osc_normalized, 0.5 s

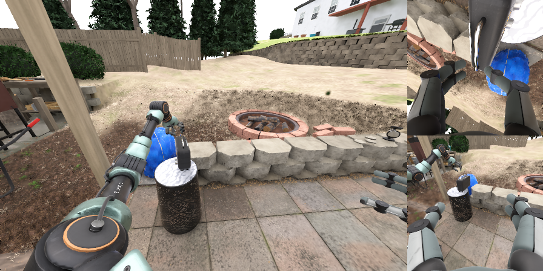R 574 -117 832, 27 94 -21, 96 -27 0, 113, tips 0 -65 146, 12 64 147, -12 65 147. L 605 682 719, 54 17 -83, -75 54 -38, 33, tips 0 26 145, 12 -24 146, -12 -24 146. Head 40 28. Camera 122 60 1107, 68 57 -47, 64 -77 0

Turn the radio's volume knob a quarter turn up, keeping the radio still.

[0.000, 0.000, 0.000, 0.000, 0.000, 0.000, -0.79, 0.000, 0.000, 0.000, 0.000, 0.000, 0.000, 0.000, 0.000, 0.000, 0.188, 0.086, -0.331, -0.017, 0.049, 0.012, 0.48, 0.000, 0.000, 0.000, 0.000, 0.000, 0.000, 0.000, 0.000, 0.000, 0.000, 0.000]
